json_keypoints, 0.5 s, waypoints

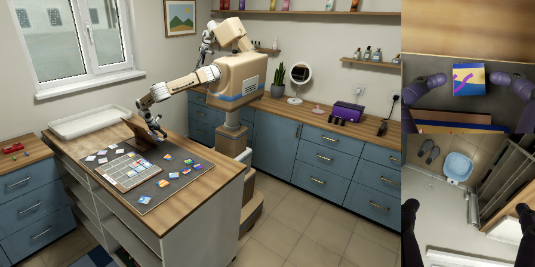R 439 -134 1247, 27 11 -96, -39 92 0, 126, tips 0 -74 146, 0 74 147. L 283 440 887, 6 -48 -87, -99 -12 0, 53, tips 0 35 133, 0 -34 134. Base. Camera -882 1333 1675, 59 -66 -47, -75 -67 0
{"right": {"points": [406.6, -147.4, 1362.0, 467.5, -201.0, 1247.4, 410.5, -66.5, 1247.2], "thumb": [0.0, -74.4, 146.1], "index": [0.0, 73.6, 146.7]}, "left": {"points": [276.4, 497.7, 991.7, 247.2, 435.5, 886.8, 319.3, 444.2, 886.7], "thumb": [0.0, 34.9, 133.1], "index": [0.0, -34.3, 133.7]}, "base": [0.0, 0.0, 0.000]}

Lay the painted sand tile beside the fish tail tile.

{"right": {"points": [406.7, -147.5, 1362.0, 467.6, -201.0, 1247.3, 410.6, -66.4, 1247.3]}, "left": {"points": [275.9, 499.9, 965.1, 247.0, 438.0, 859.9, 319.2, 446.7, 860.1], "index": [0.0, -34.8, 133.7]}}
